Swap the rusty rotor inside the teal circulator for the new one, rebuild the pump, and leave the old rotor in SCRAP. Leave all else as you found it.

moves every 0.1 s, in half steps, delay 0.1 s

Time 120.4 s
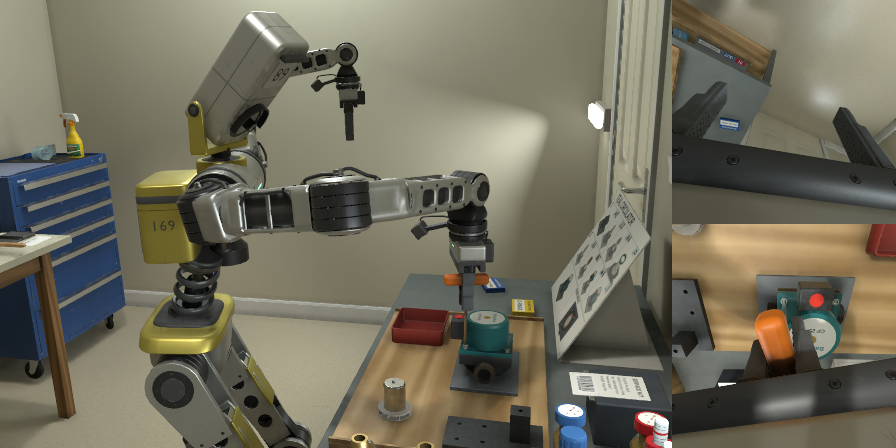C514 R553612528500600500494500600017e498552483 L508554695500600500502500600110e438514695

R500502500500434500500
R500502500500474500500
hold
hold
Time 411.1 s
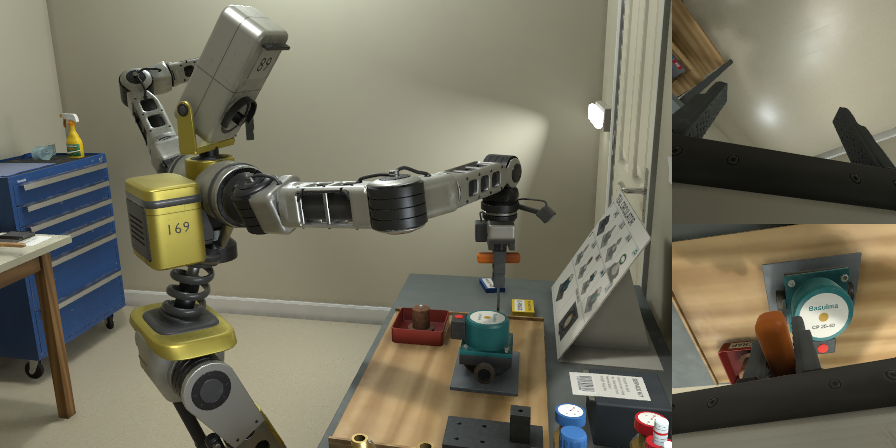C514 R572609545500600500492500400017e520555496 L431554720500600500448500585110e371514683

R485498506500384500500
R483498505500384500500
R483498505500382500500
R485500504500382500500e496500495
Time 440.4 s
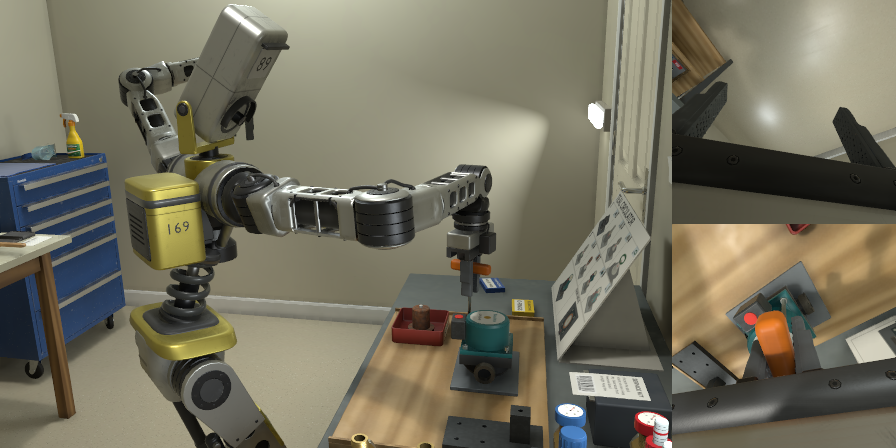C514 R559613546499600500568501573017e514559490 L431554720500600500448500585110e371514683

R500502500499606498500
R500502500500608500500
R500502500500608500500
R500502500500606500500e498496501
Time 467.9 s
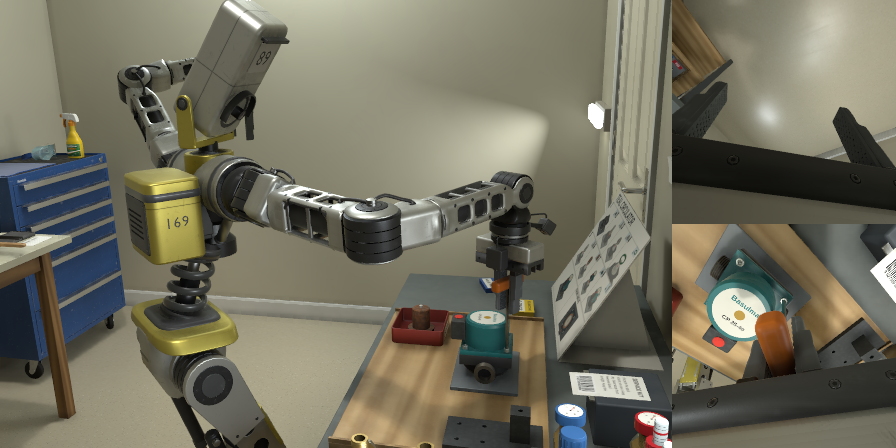C514 R571613522500600500562500421017e509563485 L431554720500600500448500585110e371513684

R501502502500610500500
R500502500500612500500
R500502500500612500500
R501502502500612500500
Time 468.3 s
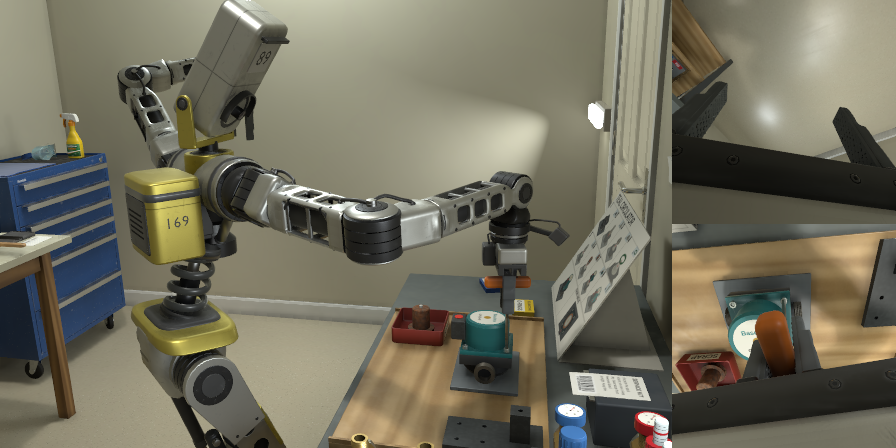C514 R571613523500600500475500403017e509563485 L431554720500600500448500585110e371513684

R501502502500612500500
R503502501498612501500
R502502499500612500500
R502502499500612500500
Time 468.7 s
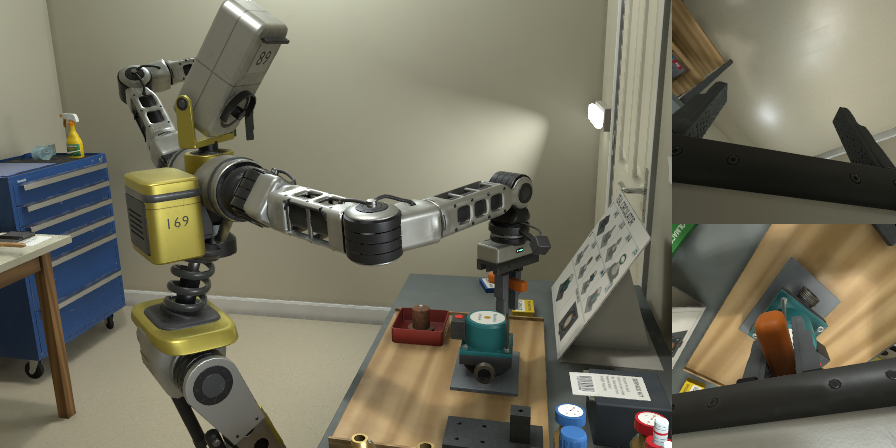C514 R571613523500600500412500452017e510564485 L431554720500600500448500585110e371513684

R502502499500610500500
R502502499500610500500
R502502499499612498500
R500502500498604501500
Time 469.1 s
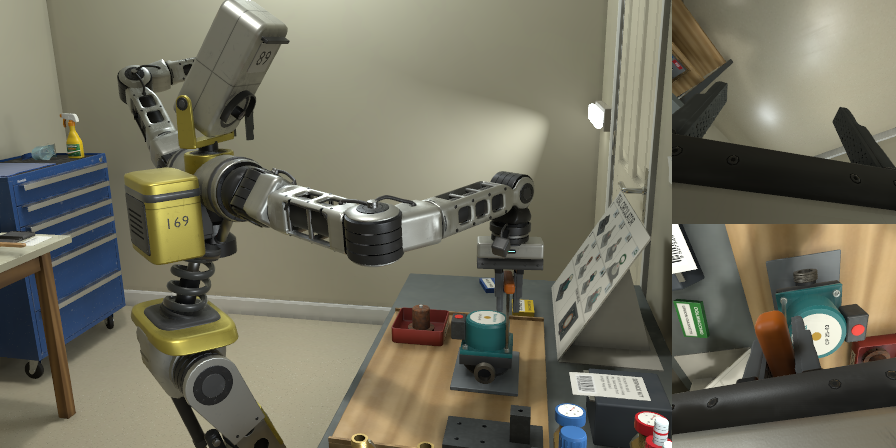C514 R571613523500600500405500531017e510564485 L431554720500600500448500585110e371513684

R502502499500566500500
R500502500500526500500
hold
hold
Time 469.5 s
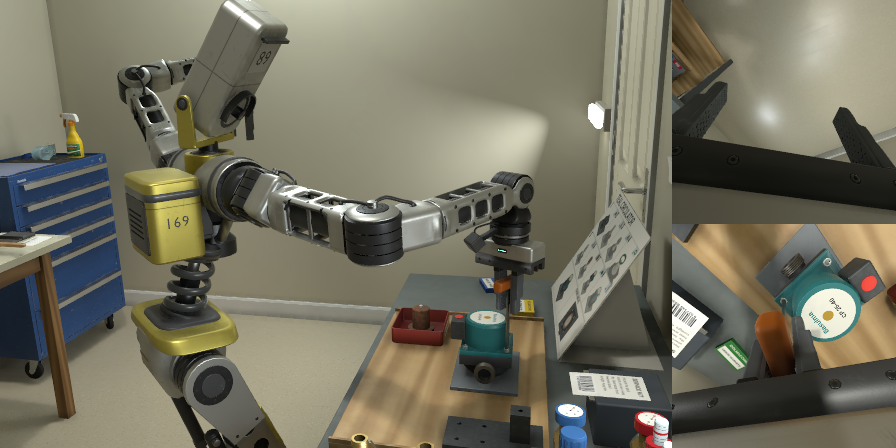C514 R571613523500600500431500573017e510564485 L431554720500600500448500585110e371513684

R500494500500482500500
R500488500500462500500
R500488500500434500500
R500494500500410500500
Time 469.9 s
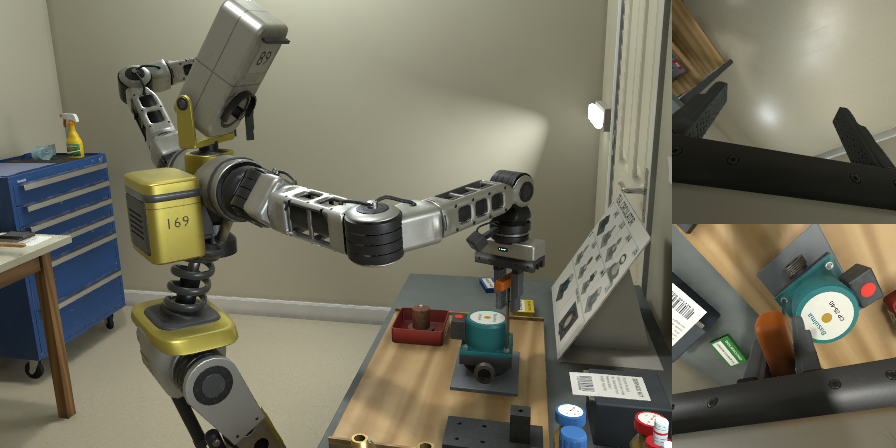C514 R571612523500600500423500564017e510564485 L431554720500600500448500585110e371513684

R500498500500398500500
R498500501500396500500
R498500501500394500500
R500500500500394500500
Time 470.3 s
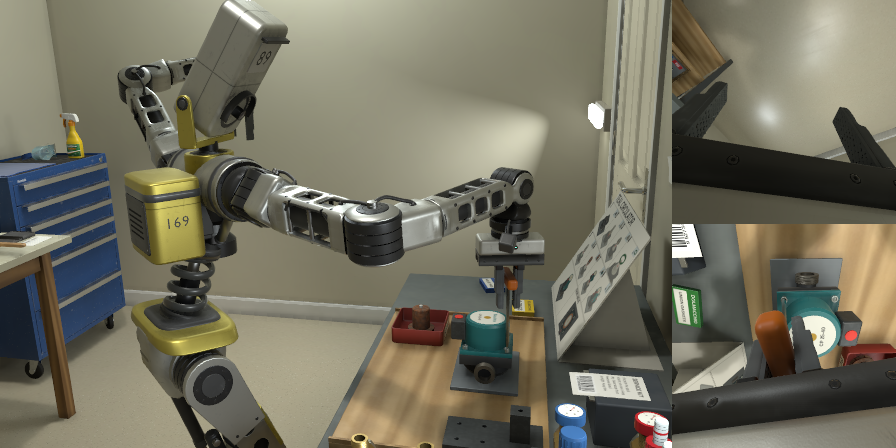C514 R571611523500600500400500499017e510564485 L431554720500600500448500585110e371513684

R500500500500394500500
R500500500500394500500
R500500500500396500500
R499500498500396500500
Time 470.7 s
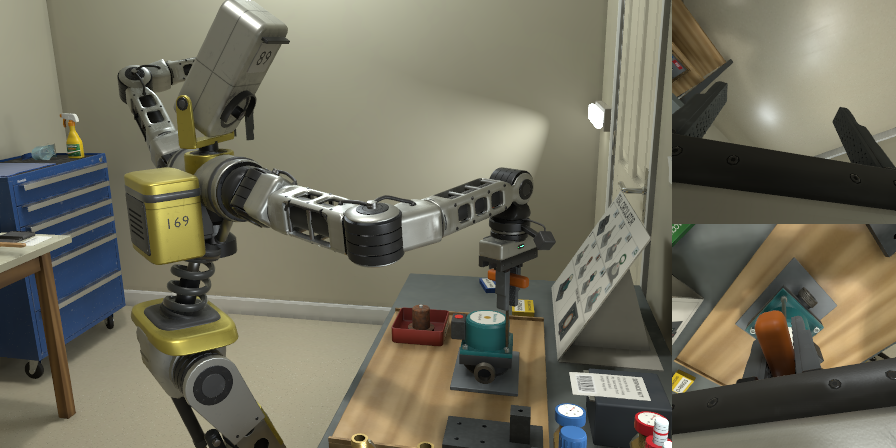C514 R571611523500600500430500429017e510564485 L431554720500600500448500585110e371513684

R499500498500394500500
R499498498500394500500
R500500500500394500500
R500500500500394500500
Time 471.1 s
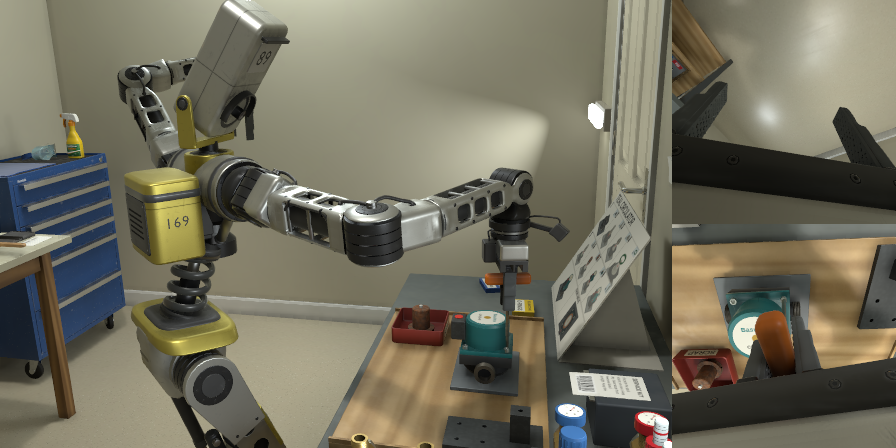C514 R571611522500600500499500400017e510564485 L431554720500600500448500585110e371513684

R500500500500394500500
R500500500500396500500
R502500499500396500500
R502500499500394500500
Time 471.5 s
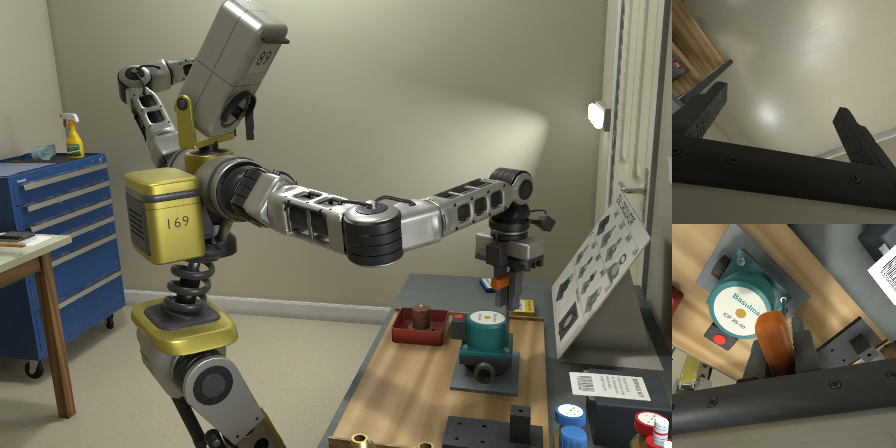C514 R571611522500600500569500428017e509564485 L431554720500600500448500585110e371513684

R500500500500394500500
R500500500500394500500
R500498500501396502500
R502498499501396502500
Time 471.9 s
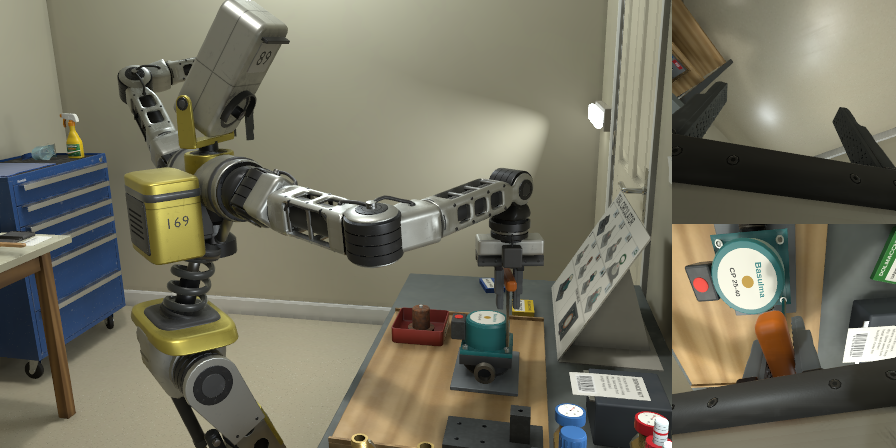C514 R571611522501600500600499497017e509564485 L431554720500600500448500585110e371513684

R503500501500394500500
R500500500500394500500
R500500500500394500500
R500500500500400500500
